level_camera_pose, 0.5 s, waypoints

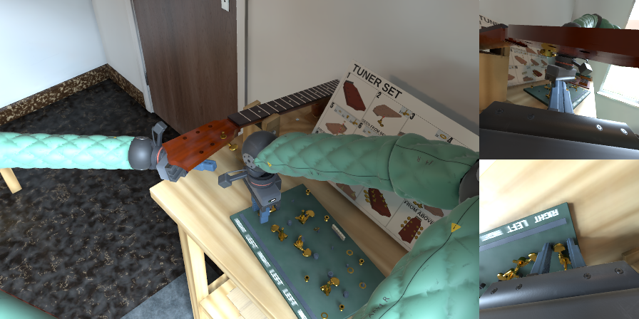R 43 876 684, 0 100 0, -40 0 92, 31. L -76 784 755, 90 -18 -40, -41 0 -91, 0. Base. Camera 1719, -1 71 70, 100 1 0
R511719421500600500460500592031 L481696439590482460459500409000 B500500500

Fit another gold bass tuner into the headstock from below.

R511719421500600500460500592000
